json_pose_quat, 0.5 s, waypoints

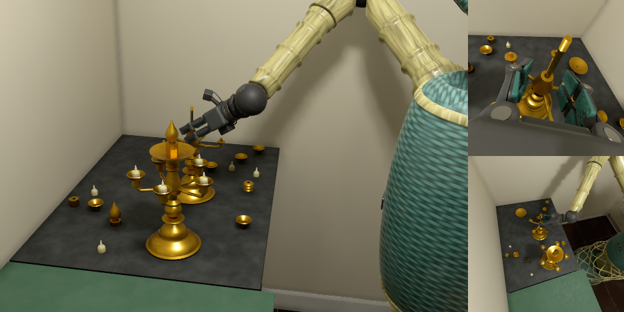R 780 -182 213, 80 -11 -59, -14 -99 0, 55. Camera 98 1031 772, 38 -83 -42, -90 -43 3
{"arm": {"position": [0.780, -0.182, 0.213], "rotation": [0.032, 0.889, -0.062, 0.453], "gripper": 0.055}}

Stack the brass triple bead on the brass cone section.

{"arm": {"position": [0.716, -0.204, 0.222], "rotation": [-0.030, 0.898, 0.063, 0.435]}}
